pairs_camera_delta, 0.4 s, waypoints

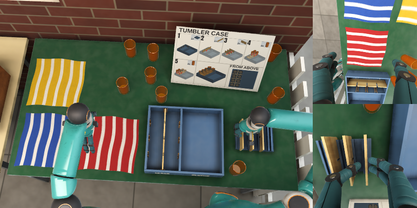R 384 126 1419, 1 34 94, -100 -5 3, 17, tips 0 -18 146, 12 16 146, -12 17 146. L -252 110 1272, 0 34 94, 5 -94 34, 126, tips 0 75 145, 12 -74 147, -12 -74 147. Base. Camera 1461, -1 -34 -94

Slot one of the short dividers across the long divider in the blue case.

R: position x=+0 y=+5 z=+13 rotation rx=+0.0 ry=-0.1 rz=+0.0 thumb thumb_x=+0 thumb_y=+0 thumb_z=+0 index index_x=+0 index_y=+0 index_z=+0 middle middle_x=+0 middle_y=+0 middle_z=+0 | base forward=+0 left=+0 turn_left=+0.0
